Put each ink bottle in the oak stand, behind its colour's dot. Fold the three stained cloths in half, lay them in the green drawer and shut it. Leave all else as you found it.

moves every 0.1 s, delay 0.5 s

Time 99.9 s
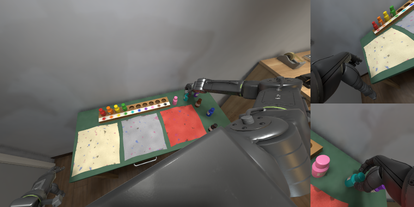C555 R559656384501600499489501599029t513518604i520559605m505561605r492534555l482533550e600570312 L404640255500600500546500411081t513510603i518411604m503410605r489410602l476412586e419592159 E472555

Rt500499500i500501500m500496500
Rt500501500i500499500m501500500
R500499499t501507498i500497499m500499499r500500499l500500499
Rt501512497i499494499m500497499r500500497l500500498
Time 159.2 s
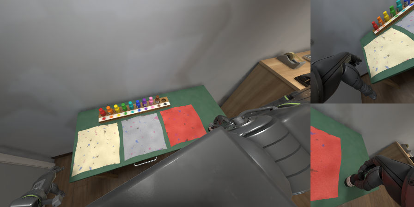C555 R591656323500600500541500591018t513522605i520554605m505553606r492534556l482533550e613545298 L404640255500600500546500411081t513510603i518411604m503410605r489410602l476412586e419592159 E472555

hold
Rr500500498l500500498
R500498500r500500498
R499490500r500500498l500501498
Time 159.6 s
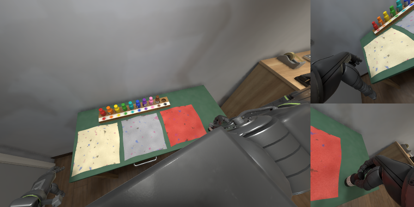C555 R591656323500600500541500591016t513524604i520554605m506553605r492534553l483533548e613545298 L404640255500600500546500411081t513510603i518411604m503410605r489410602l476412586e419592159 E472555

R499480500r500501498
R496467502
R490459506500499500500
R476464517500494500500r499501499l500501499
R462475528500489500500t501511497i499495499m500494498
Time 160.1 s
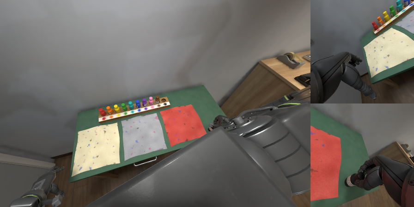C555 R591655323500600500541500591016t513524605i520554605m505552605r492534550l482533545e613544298 L404640255500600500546500411081t513510603i518411604m503410605r489410602l476412586e419592159 E472555

R451488536500485500500t501512497
R447495539500485500500i499494498r500501499
R446499540500485500500
R446500540500485501500
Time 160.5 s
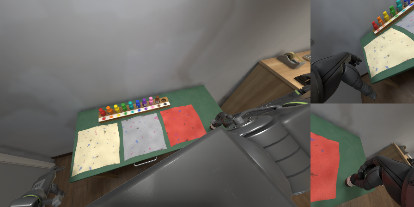C555 R589644324500600500540500591016t513524605i520554605m505552605r492534548l482534544e613533295 L404640255500600500546500411081t513510603i518411604m503410605r489410602l476412586e418592159 E472555

R446500540501485501500
R446499540501485501500
R446499540501486500500
R446499540501486500500
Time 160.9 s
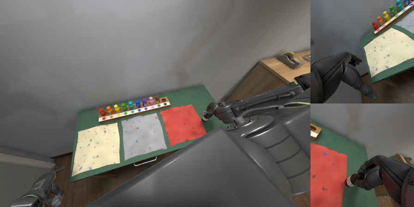C555 R572640337501600499525500597016t513524605i519554605m505552606r491536547l482535543e612540299 L404640255500600500546500411081t513510603i518411604m503410605r489410602l476412586e419592159 E472555

R446500540500486500500
R446500540500485501500
R446500539501485501500
R447502538501485501500e463533524
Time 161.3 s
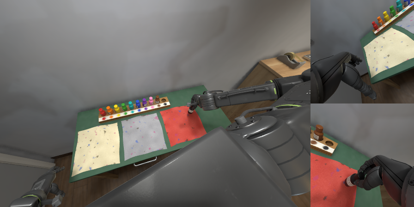C555 R553640351500600499507501600016t513524605i519554605m505552606r491536547l482535543e609556305 L404640255500600500546500411081t513510603i518411604m503410605r489410602l476412586e419592159 E472555

R453507533501487500500e463528522
R462513527501489500500e466523518
R475517517
R488519509
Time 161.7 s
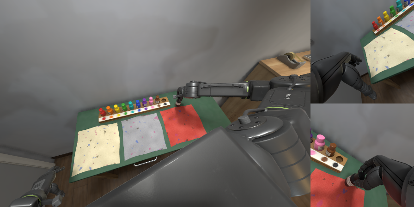C555 R535640365500600499489501599016t513524605i519554605m505552606r491536547l482535543e600571312 L404640255500600500546500411081t513510603i518411604m503410605r489410602l476412586e419592159 E472555

R497514503
hold
hold
R500500499
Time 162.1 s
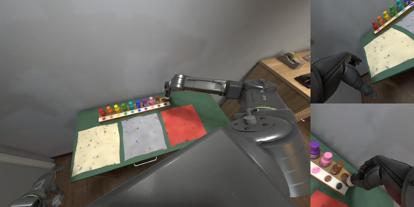C555 R519643377500600499474501597016t513524605i519554605m505552606r491536547l482535543e588580319 L404640255500600500546500411081t513510603i518411604m503410605r489410602l476412586e419592159 E472555

hold
R500500499
R501503499
R501507499
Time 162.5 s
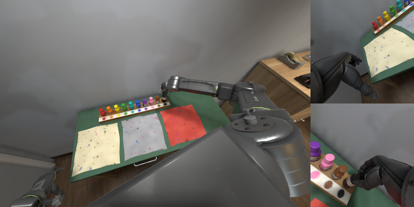C555 R517647379500600500473500596016t513524605i519554605m505552606r491536547l482535543e586582319 L404640255500600500546500411081t513510603i518411604m503410605r489410602l476412586e419592159 E472555

R501511499
R501512499
R501512498
R501511499
R500508499
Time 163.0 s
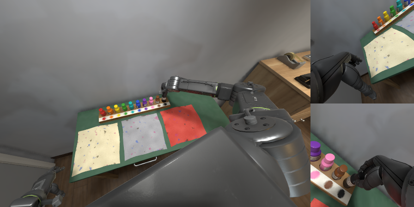C555 R517648379500600500473500596016t513524605i519554605m505552606r491536547l482535543e586583319 L404640255500600500546500411081t513510603i518411604m503410605r489410602l476412586e419592159 E472555

R500503499
hold
hold
hold
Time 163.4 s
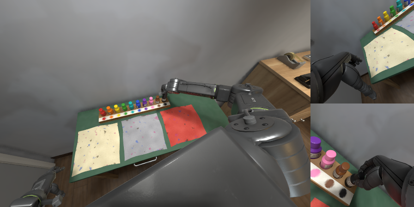C555 R517653378500600500473500596016t513524605i519554605m505552606r491536547l482535543e585585318 L404640255500600500546500411081t513510603i518411604m503410605r489410602l476412586e419592159 E472555

Rt500506498i500497499m500497499
Rt501500500i500500501m500499500
Rt500499500i500501500m500501500
Rt500499500i500502500m500502500
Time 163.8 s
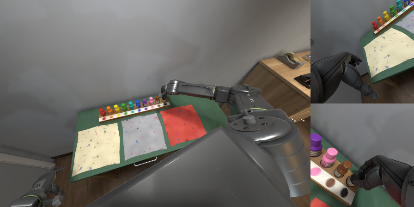C555 R517654379500600500473500596016t513524605i519554605m505552605r491536547l482535543e585585318 L404640255500600500546500411081t513510603i518411604m503410605r489410602l476412586e419592159 E472555

Rt500498500i500502500m500503500
Rt500497500i500503500m500503500
Rt500493500i500508500m500509500r500500502l500500501
Ri500506500r500499503l501498503
Ri500504500r500498506l500498504
Rl500499502
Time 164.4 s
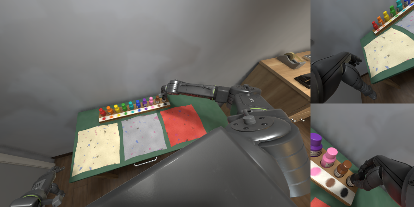C555 R517654379500600500473500596020t513522605i520556605m505554606r491536547l482535543e585585318 L404640255500600500546500411081t513510603i518411604m503410605r489410602l476412586e419592159 E472555

Rr500500503l500500501
Rr500500502l500500501
Rr500500502
Rl500500501
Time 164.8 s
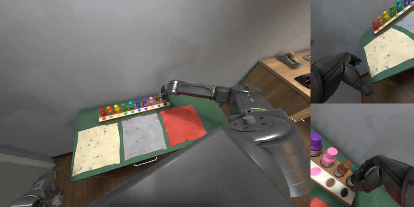C555 R517654378500600500473500596034t513516605i520562605m505563606r492534550l482533546e585585318 L404640255500600500546500411081t513510603i518411604m503410605r489410602l476412586e419592159 E472555

Rr500500501l501500501
Rl501500501
Rl500500501
Rl500500502
hold
Li501500500r500507501l500501501
Lm501500500r500532497l501517506
Li502500500m502500500r501553476l505544499
Lr502545460l506552476
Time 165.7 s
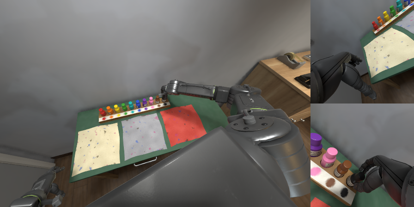C555 R517654379500600500473500596035t513515605i520563605m505563606r492534555l482533550e585585318 L404640255500600500546500411081t513510603i518411604m503410605r489410602l476412586e419592159 E472555

Lr501522459l504534460
Lr501503477l501510469
Lr500500492l500499485
Lr500500497
R500495499i500501500 L501500501t500499500
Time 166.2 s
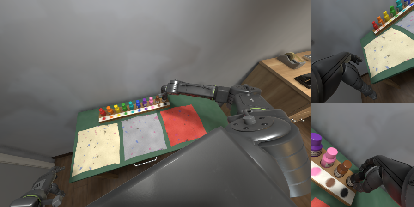C555 R517654379500600500473500596035t513515605i520563605m505563606r492534555l482533550e585585318 L404640255500600500546500411081t513510603i519411604m505410605r491456589l480446590e419592159 E472555

R500486499 L501500503
R500475498t500498500i500502500m500502500 L502499508t500496501i500503501m500503500l501500499
R499464496 L504499513t500499501i500501501m500502500
R497464493500496500500i500502500 L504499515500503500500t500499501i500502501m500502500
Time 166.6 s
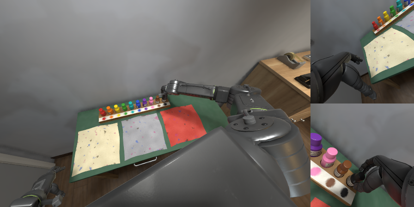C555 R517654379500600500473500596035t513515605i520563605m505563606r492534555l482533550e585585318 L404640255500600500546500411081t513511603i520411604m505410605r491466557l482467552e419592159 E472555

R495473490500491500500 L504500515500508500500m500501500
R494485488500485500500t500499500m500501500 L504499513500513500500t500496501
R494493487500481500500i500501500 L504499513501517500500t500499500i500501500m500502500
R494496486500479500500t500499500i500501500m500501500 L504499512501519500500t500498500m500501500
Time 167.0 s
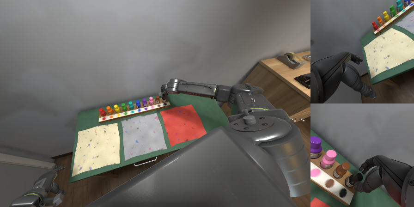C555 R517649378500600500473500596037t513514605i520564605m505564606r492534555l482533550e587582319 L405640257500600500546500411081t513508604i520412605m505412605r491467555l482467550e418594161 E472555

R494498485499478500500 L503500513501520500500t500491502i500503501m500505501r500499499l500500499
R494498485499478500500t500499500i500501500m500501500 L504500514500520500500t500499500i500501500m500502500r500499500l500501500
R493499484500477501500 L504499515500520500500t500493501i500504501m500504500l500500499
R492499483500477501500t500499500i500501500m500501500 L504499515500520499500t500483501i500509502m500508500r500500498l500500498
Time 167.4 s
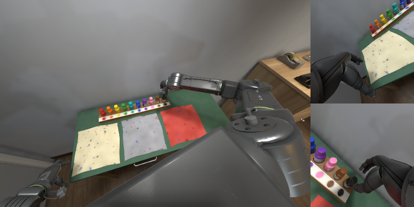C555 R515640375501600500462500592040t512513605i520566605m505566606r492534555l482533550e590578318 L406640262500600499537499407080t513506604i520414605m505413605r491467555l482467550e411594166 E472555

R492500482500477501500t500499500 L504499515500519499500t500502499i500499499m500501500r500500501l500500501
R492500482500478500500t500498500i500501500m500501500e501492503 L504499515500519500500t500506499i500495498m500499500l500500501
R492500483500478500500i500501500 L504499515501520500500i500494498m500498500r500500501
R493500483499478500500i500501500m500502500 L504499515501520500500t500502499i501495498m500501500
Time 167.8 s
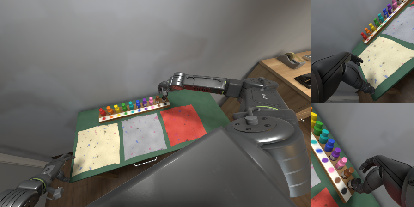C555 R513639370501600500439501579042t512512605i520567605m505567606r492534555l482533550e592576318 L407640267499600500513500401072t513502605i520417606m505417606r491466555l482467550e401588171 E472555

R493500483499478500500i500501500 L503499515501520500500i501496498
R492499482500478500500t500499500i500501500 L504499516500520500500t500498500i501496498m500502500
R492500482500477500500i500501500 L504500516500520499500t500491501i500497500m500505500
R492500482500477501500t500499500i500501500 L505500515500519499500t500498500i500494498m500502500
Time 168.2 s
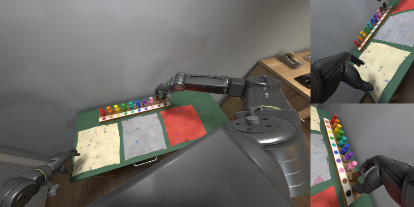C555 R510640364500600500419500559044t512511605i520568605m505568606r492534555l482533550e592573319 L409640273500600499490499401067t513500605i519422607m505419606r491466556l482467550e393585178 E472555

R492500483499477501500i500501500 L505499515500519500500i500500498
R492500482499478500500t500499500i500501500m500501500 L505499515500520500500t500502500i500504500m500501500
R492500482500478500500i500501500 L504499516500520500500t500488500i500503501m500508499r500500499l501500499
R493500482500478500500t500499500i500501500m500502500 L504500516500520500500t500499500i500500499m500502500r500501500l501500500
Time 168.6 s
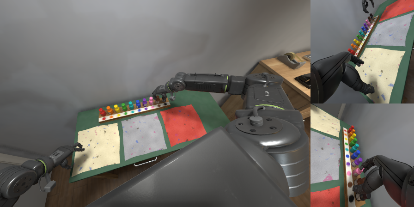C555 R507640358501600500406501535046t512510605i520569605m505569606r492534555l482533550e592572319 L410640279499600500465500406066t513500605i520421607m505421606r491466555l482467550e389585186 E472555

R493500483500477500500i500501500 L504499515501520500500t500501499i500501499
R492499483500477500500t500499500i500501500 L505499515501520500500t500503499i500502499m500499500r500500501
R492499482500477500500i500501500 L505499515500520500500t500490499i500501501m500506499r500499499
R492499483500479500500t500499500i500501500 L505499515500519500500t500499500i500502500m500502500r500499500
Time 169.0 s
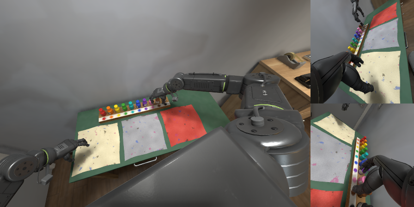C555 R504640352500600500400500508048t512509605i520570605m505570606r492534555l482533550e590573321 L412640284500600499444499417062t513497605i520421606m505424606r491466555l482467550e389590194 E472555

R493500484499480500500 L504499514500517500500i500504500e498501529
R494500487499484500500 L503499511500514500500t500504500i500502499e495496524
R496500490500487500500 L502499508500511500500i500503500e495494519
R497500493500492500500 L501499505500507500500e497496512
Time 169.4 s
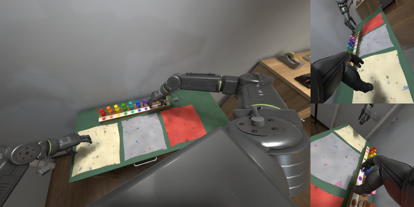C555 R501640346500600500402500481050t512508605i520571605m505571606r492534555l482533550e587575322 L413640290500600500426500433057t513494604i520422605m505427605r492467555l482467550e389594204 E472555

L501499502i500502500
hold
R501499499
hold
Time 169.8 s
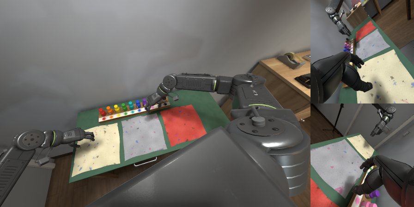C555 R499640341500600500409500459051t512508605i520571605m505571606r492534555l482533550e583577323 L414640295500600500414500450054t513493604i520426605m505428605r492466555l482467550e388594212 E472555

hold
hold
hold
R501500498
hold
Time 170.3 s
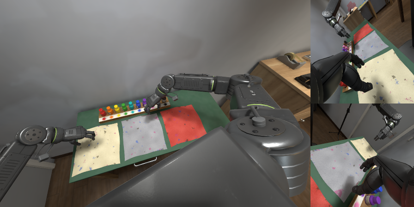C555 R498640340500600500411500454051t512508605i520571605m505571606r492534555l482533550e583578324 L415640296500600500411500454053t513493604i520428605m505428605r492466555l482467550e388593214 E472555

hold
R501499499
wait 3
B499494498
B496484493
B493472488
B491462484
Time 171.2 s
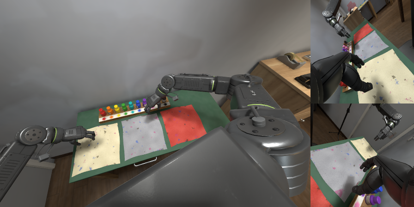C555 R499640340501600500411500454051t512508605i520571605m505571606r492534555l482533550e583577324 L415640296500600500411500454053t513493604i520428605m505428605r492466555l482467550e388593214 E472555

B489452480
B487445477
B485440475
B485438474
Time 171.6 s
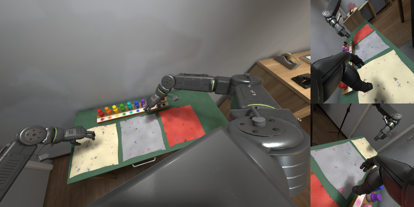C555 R500640340501600500411501454051t512508605i520571605m505571606r492534555l482533550e586577324 L416641296501600500411501454053t513493604i520428605m505428605r492466555l482467550e391593215 E472555

B485437474
B485439474
B486443476
B488449479
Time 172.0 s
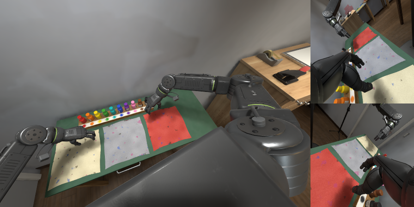C555 R499640340501600500411500454051t512508605i520571605m505571606r492534555l482533550e583577323 L415640296500600500411500454053t513493604i520428605m505428605r492466555l482467550e388593214 E472555

B490457482
B492467486
R497499498 B495479491
B498490496
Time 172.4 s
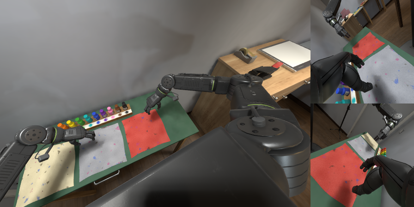C555 R498640340500600500411500454051t512508605i520571605m505571606r492534555l482533550e582577323 L414640296500600500411500454053t513493604i520428605m505428605r492466555l482467550e387593214 E472555

hold
hold
hold
hold
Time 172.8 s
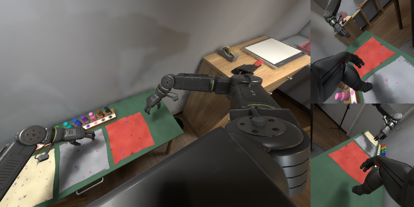C555 R497640340500600500411500454051t512508605i520571605m505571606r492534555l482533550e581578323 L414640296500600500411499454053t513493604i520428605m505428605r492466555l482467550e386593213 E472555

hold
hold
hold
hold
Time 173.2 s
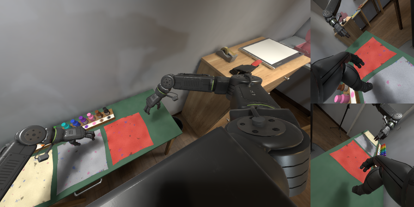C555 R499640340501600500411500454051t512508605i520571605m505571606r492534555l482533550e583577324 L415640296500600500411500454053t513493604i520428605m505428605r492466555l482467550e389593214 E472555

hold
hold
hold
E506502
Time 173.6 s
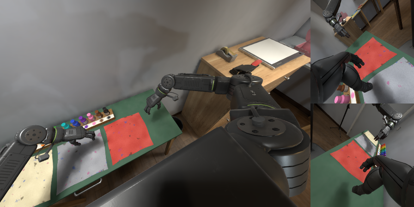C555 R498640340500600500411500454051t512508605i520571605m505571606r492534555l482533550e582577324 L415640296500600500411500454053t513493604i520428605m505428605r492466555l482467550e388593214 E472555

E527507
E557515
E584521
E596524
E585521
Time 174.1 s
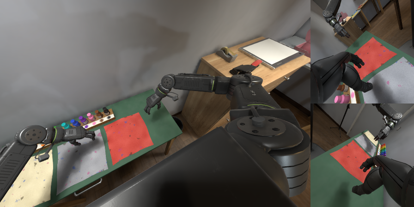C555 R498640340500600500411500454051t512508605i520571605m505571606r492534555l482533550e583577324 L415640296500600500411500454053t513493604i520428605m505428605r492466555l482467550e388593214 E472555

E557514
hold
hold
hold
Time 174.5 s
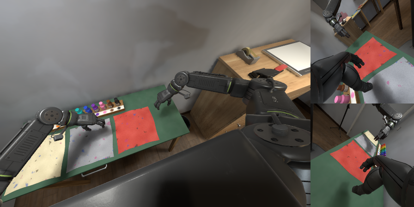C558 R523639338500600500403500476051t512508605i520571605m505571606r492534555l482533550e601577303 L431639315500600500403500476053t513493604i520428605m505428605r492466555l482467550e386592242 E486558

hold
hold
hold
R495503503 L505503504e504500508
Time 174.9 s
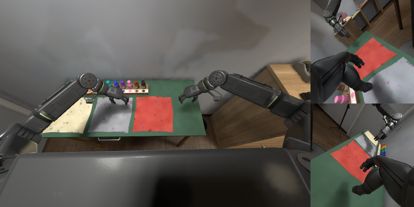C562 R548639331500600499400500501051t512508605i520571605m505571606r492534555l482533550e614576277 L453638331500600500400500500053t513493604i520428605m505428605r492466555l482467550e391592271 E500562

R489507509 L511507510e508500515
R480512517 L520512518e518505522
R474516523 L526516525500501500500
R467521528501501500500 L533521530
R464523531 L536524534501501500500
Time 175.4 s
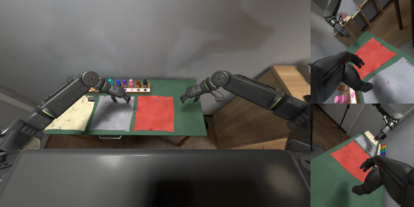C562 R548639331500600499400500502051t512508605i520571605m505571606r492534555l482533550e614576277 L454639331500600500400500501053t513493604i520428605m505428605r492466555l482467550e392591272 E500562

R463525531501501500500 L537525534501501500500
R466525529501501500500 L534525532
R472523524 L529523525501501500500
R478520519501501500500 L522521519
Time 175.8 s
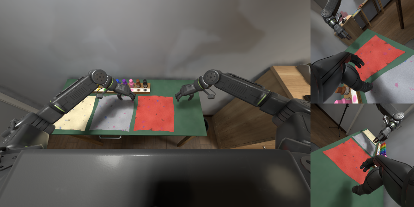C562 R540645338500600499400500502051t512507605i520571605m505571606r492534555l482533550e606581284 L462645339500600499400500502053t513493604i520428605m505428605r492466555l482467550e400595280 E500562

R483519513 L517519514
R487519510 L513519511
R491521506 L509521507
R494522504 L505522504
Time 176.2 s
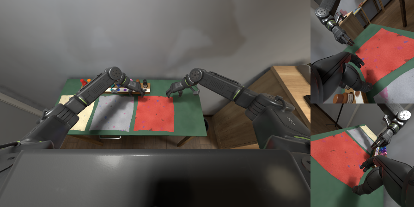C562 R528654349500600499400500503051t512507605i520571605m505571606r492534555l482533550e592588293 L474654350500600499400500503053t513493604i520428605m505428605r492466555l482467550e416598290 E500562

R497521501 L502521501
R499518500 L501518499
R500512499 L500512499
hold
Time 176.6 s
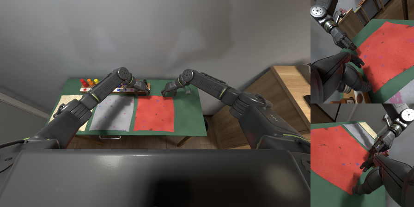C562 R523661353500600499400500503051t512507605i520571605m505571606r492534555l482533550e582592296 L479661355500600499400500503053t513493604i520428605m505428605r492466555l482467550e425599294 E500562

hold
hold
hold
hold
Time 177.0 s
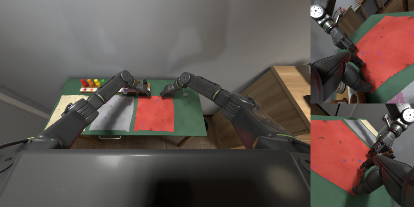C562 R522668354500600500400500503051t512507605i520571605m505571606r492534555l482533550e578594296 L480668356500600500400500503053t513493604i520428605m505428605r492466555l482467550e430600295 E500562

L500498498
hold
L500498498
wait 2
R500500499 L500500499
R500502499 L500502499
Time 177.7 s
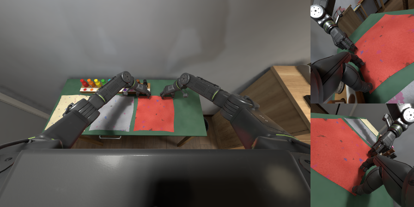C562 R522668354500600500400500503051t512507605i520571605m505571606r492534555l482533550e577595296 L480668356500600500400500503053t513493604i520428605m505428605r492466555l482467550e430600295 E500562

L500503499
R499503498 L500503499
R499502498 L500503499
R500503499 L500503499
hold
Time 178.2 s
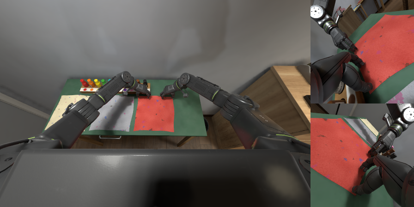C562 R522669354500600500400500503051t512507605i520571605m505571606r492534555l482533550e577595296 L480668356500600500400500503053t513493604i520428605m505428605r492466555l482467550e430600295 E500562

Rm500501500
Rt500499500
Rm501502500
hold
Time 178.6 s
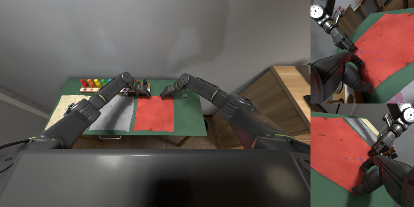C562 R522670354500600500400500503051t512507605i520571605m505571605r492534555l482533550e576595296 L480670356500600500400500503053t513493604i520428605m505428605r492466555l482467550e431601295 E500562

Rt500501500i500498500m500499500 Lt500498500i500502500m500502500
R499501498t500511499i500495500m500495500r500500499l500500499 L501500499t500488499i500505500m500505499r500500499l500500499
R498501498t501524496i499488499m499488498r500500498l500500498 L502500499t501475496i499512499m500512498r500500497l500500498
Rt503538489i498481497m499481495r500500497l501500498 L503500499t503463489i499519497m500519495
R498501499t504535487i498480495m499480494l501500498 Lt503467488i499519496m500518495l501500498
R498500499t502517494i499485497m500487498r500500498l501500498 L503499498t502485495m500512498r500500498l501500498
R497499499t500501501i500494499m500495500 L503499498t500500502i500504500m500505501
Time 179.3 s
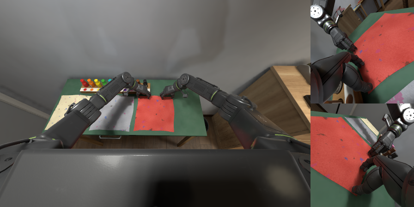C562 R522670354500600500400500503050t513508605i520571605m505571605r492534555l482533550e576595296 L480670356500600500400500503051t513492604i520429605m505429605r492466555l482467550e432601295 E500562

R497499499t499494503i500498500m501500501 L503499498t499509505i500499501m500498502
R497499499t498486505i501504501m501506502r500500502l500500501 L503499499t498517507i501495502m500493503r500500502l500500501
R497499499t498478506i501510502m501511503r500501503l500500503 L502499499t498523506i501490502m500489503r500500502
R497499499t498485505i501507502m500507503r500500503 L502499499t499515505i501495502m500494503
